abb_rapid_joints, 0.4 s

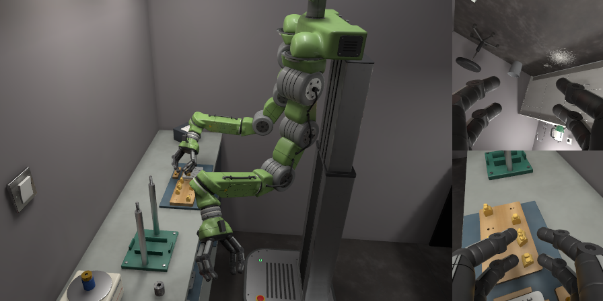R joints 4 4 14 76 82 -99 40, 537 -31 877, 21 76 -61, 96 -26 1, 22, tips 18 -19 146, 18 19 147, -18 20 147, -18 -20 146. L joints 40 -7 24 92 98 109 139, 285 610 956, -30 70 -65, -78 -57 -26, 66, tips 18 41 147, 18 -41 147, -18 -41 147, -18 41 147. Torso joints 781. Base. Camera 228 1288 1711, 7 -87 -48, -100 -9 1
T_ROB_R: MoveAbsJ [3.7,3.9,13.5,75.8,82.0,-99.3,39.9], vmax, fine, tool0;
T_ROB_R: g_MoveTo 22.3;
T_ROB_R: Set_thumb [18.4,-19.2,146.4];
T_ROB_R: Set_index [18.4,19.2,146.7];
T_ROB_R: Set_middle [-18.4,19.8,146.8];
T_ROB_R: Set_ring [-18.4,-19.6,146.5];
T_ROB_L: MoveAbsJ [40.4,-6.8,24.1,92.5,98.0,109.4,138.7], vmax, fine, tool0;
T_ROB_L: g_MoveTo 65.9;
T_ROB_L: Set_thumb [18.4,41.1,147.0];
T_ROB_L: Set_index [18.4,-40.8,146.8];
T_ROB_L: Set_middle [-18.4,-40.8,146.8];
T_ROB_L: Set_ring [-18.4,40.8,146.8];
Set_torso [781.1];
Set_base [0.0,0.0,0.0];

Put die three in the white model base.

T_ROB_R: MoveAbsJ [2.4,15.9,10.3,61.9,87.4,-110.1,32.7], vmax, fine, tool0;
T_ROB_R: Set_index [18.4,19.4,147.0];
T_ROB_R: Set_middle [-18.4,19.5,146.8];
T_ROB_L: MoveAbsJ [40.4,-6.9,24.1,92.6,98.1,109.4,138.6], vmax, fine, tool0;
T_ROB_L: g_MoveTo 66.2;
T_ROB_L: Set_thumb [18.4,41.3,147.0];
T_ROB_L: Set_index [18.4,-40.6,146.9];
T_ROB_L: Set_middle [-18.4,-40.6,146.9];
T_ROB_L: Set_ring [-18.4,40.6,146.9];
Set_base [0.1,0.1,0.0];
